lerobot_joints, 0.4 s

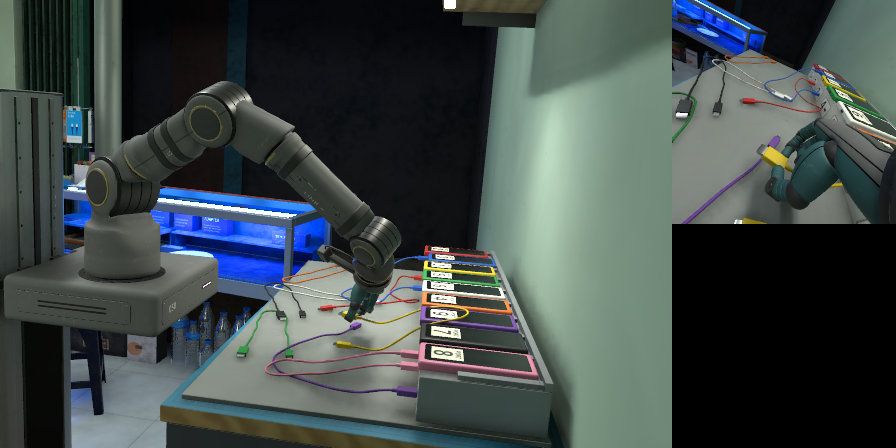R joints 26 52 24 84 24 60 -89, 483 56 892, -32 10 -94, 30 95 0, 6, tips 15 25 90, 15 50 92, 5 38 55. Torso joints 587. Base. Camera 618 -1011 1250, -16 97 -17, 98 18 6
{"j1.pos": 25.6, "j2.pos": 52.2, "j3.pos": 24.1, "j4.pos": 84.3, "j5.pos": 24.3, "j6.pos": 60.4, "j7.pos": -88.9, "grip.pos": 7, "thumb_x.pos": 15.1, "thumb_y.pos": 25.4, "thumb_z.pos": 90.1, "index_x.pos": 15.0, "index_y.pos": 50.1, "index_z.pos": 91.7, "middle_x.pos": 5.2, "middle_y.pos": 37.6, "middle_z.pos": 54.7, "t1.pos": 587.3, "forward.pos": 0.0, "left.pos": 0.0, "turn_left.pos": 0.0}

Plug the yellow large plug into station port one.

{"j1.pos": 33.9, "j2.pos": 38.3, "j3.pos": 28.8, "j4.pos": 107.7, "j5.pos": 43.3, "j6.pos": 34.5, "j7.pos": -81.1, "grip.pos": 0, "thumb_x.pos": 15.0, "thumb_y.pos": 28.4, "thumb_z.pos": 89.1, "index_x.pos": 15.3, "index_y.pos": 46.2, "index_z.pos": 90.0, "middle_x.pos": 5.2, "middle_y.pos": 37.7, "middle_z.pos": 54.5, "t1.pos": 587.3, "forward.pos": 0.0, "left.pos": 0.0, "turn_left.pos": 0.0}
